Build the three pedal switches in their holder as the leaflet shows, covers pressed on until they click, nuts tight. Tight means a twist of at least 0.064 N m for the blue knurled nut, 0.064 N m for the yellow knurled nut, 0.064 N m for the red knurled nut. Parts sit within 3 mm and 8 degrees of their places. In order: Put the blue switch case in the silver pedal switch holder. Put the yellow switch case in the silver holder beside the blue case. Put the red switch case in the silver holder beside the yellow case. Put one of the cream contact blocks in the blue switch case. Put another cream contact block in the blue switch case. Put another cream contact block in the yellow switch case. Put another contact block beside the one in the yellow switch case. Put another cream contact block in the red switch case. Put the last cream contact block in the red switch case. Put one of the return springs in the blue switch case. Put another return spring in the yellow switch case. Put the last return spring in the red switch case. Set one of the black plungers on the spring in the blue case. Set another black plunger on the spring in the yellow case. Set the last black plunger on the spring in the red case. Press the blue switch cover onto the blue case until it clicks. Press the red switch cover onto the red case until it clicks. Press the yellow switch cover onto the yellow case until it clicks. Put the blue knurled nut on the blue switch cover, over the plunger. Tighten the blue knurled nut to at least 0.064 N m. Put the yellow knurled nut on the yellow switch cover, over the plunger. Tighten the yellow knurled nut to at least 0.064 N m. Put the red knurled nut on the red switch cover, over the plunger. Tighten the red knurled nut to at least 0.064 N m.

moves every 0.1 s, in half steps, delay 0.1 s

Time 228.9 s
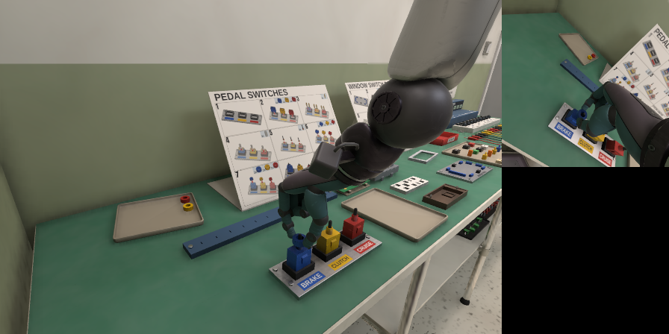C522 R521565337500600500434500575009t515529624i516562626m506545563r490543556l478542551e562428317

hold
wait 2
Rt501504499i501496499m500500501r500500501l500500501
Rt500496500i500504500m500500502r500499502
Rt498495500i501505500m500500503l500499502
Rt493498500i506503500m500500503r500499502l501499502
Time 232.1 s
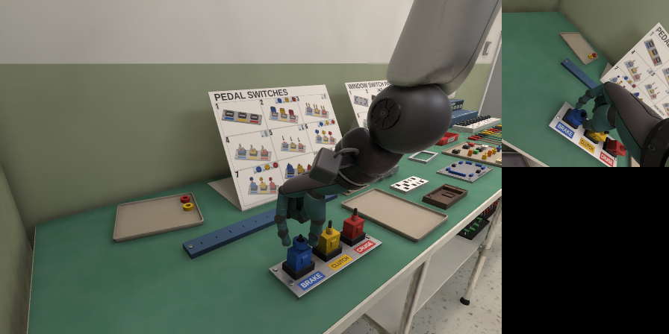C522 R521566337500600500434500575004t500532625i530558626m506545570r490542562l479541555e562429318

Rt509507499i494492498
Ri495493498
Rt509505500i495494498
Rt510505499i495494497
Rt511506498i495494497
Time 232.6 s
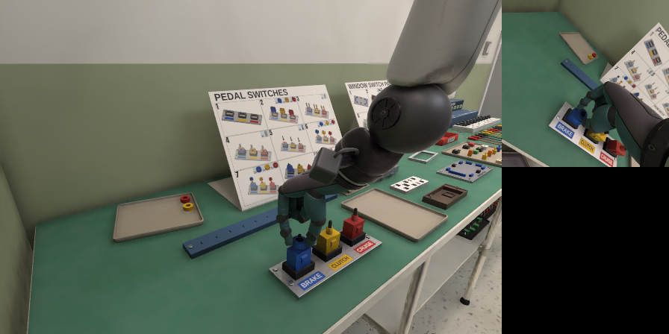C522 R521566337499600500434500575003t504533625i526557626m506545570r490542562l479541555e562429318

Rt511507498i494493497
Rt510508497i494492497
Rt510510497i495492497
Ri497491497
Rt504501500i498501500
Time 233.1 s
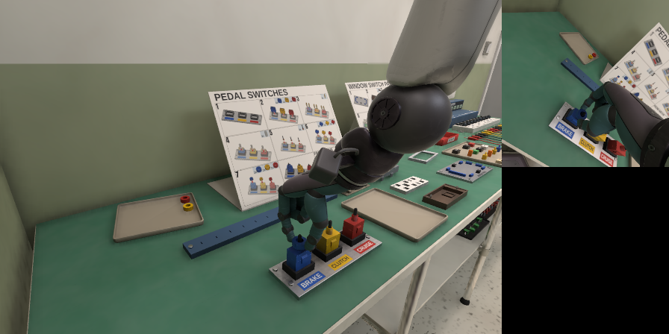C522 R521566337500600500434500575009t514529625i517561626m506545570r490542562l479541555e562429318

Rt502498500i499503500
Rt501496500i499505500
Rt498497499i501504499
Rt492499500i507501500
R502500498t486503500i512497500
